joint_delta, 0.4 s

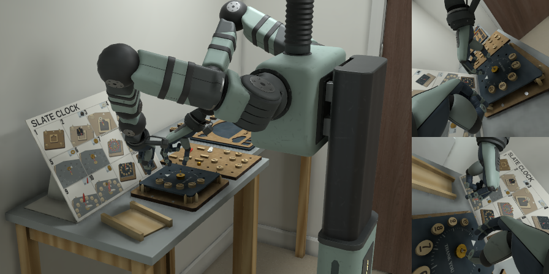R joints 116 12 47 126 37 34 -14, 415 -20 91, -1 0 -100, 89 45 0, 30, tips 12 18 105, 20 61 106, 5 60 105, -9 34 55. L joints 117 36 38 116 13 -3 -86, 440 92 97, 1 0 -100, -34 94 0, 0, tips 18 -37 67, 14 -41 105, 5 -36 62, -8 -34 55. Torso joints 768. Base. Camera -424 1337 741, 45 -83 -34, -88 -48 0

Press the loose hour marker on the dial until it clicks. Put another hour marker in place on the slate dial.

R519755398623358511156499t500501500i500500500m500500500r501500501 L452415547473502548556500t500500500i500500500m500500500r500500500 T501 B500500500
